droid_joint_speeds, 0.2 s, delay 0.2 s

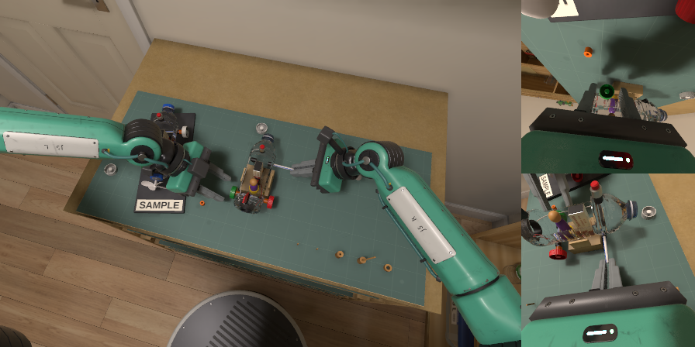R joints 63 9 -80 73 -80 59 121, 571 160 44, -23 67 -71, 94 33 0, 5. L joints 74 81 -106 125 -84 31 -42, 429 281 55, 21 -61 -77, 94 34 0, 42. Torso joints 702. Base. Camera 306 61 700, 29 24 -93, 58 -82 -3

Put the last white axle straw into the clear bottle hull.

[0.00, -0.04, -0.01, -0.01, -0.02, -0.02, 0.03, 0.96, 0.00, 0.00, 0.00, 0.00, 0.00, 0.00, 0.00, 0.62, 0.000, 0.000, 0.000, 0.00]
